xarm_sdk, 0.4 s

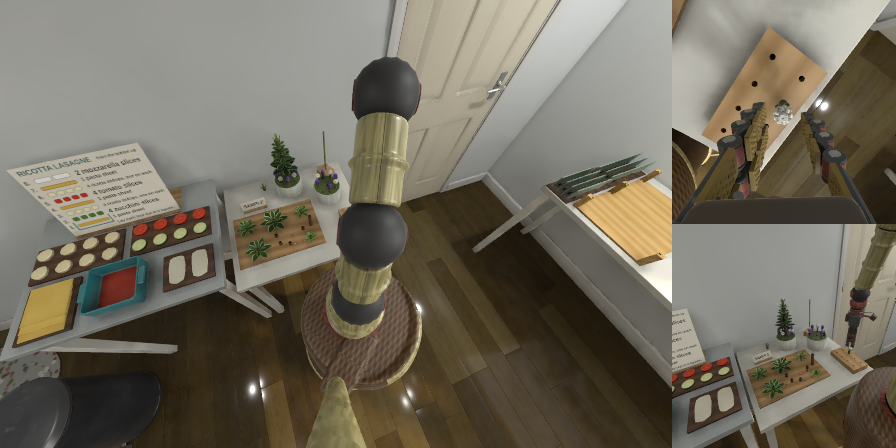R 238 -425 118, 0 0 -100, -2 -100 0, 37. Base. Camera 10 129 959, 27 -43 -86, -84 -54 0
arm.set_servo_cartesian([237.7, -425.2, 118.4, 179.8, -0.2, -1.1])
arm.set_gripper_position(235)
base.move(0.0, 0.0, 0.0)

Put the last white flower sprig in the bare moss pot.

arm.set_servo_cartesian([237.1, -425.1, 104.3, 180.0, 0.0, -0.9])
base.move(-0.1, -0.1, 0.0)
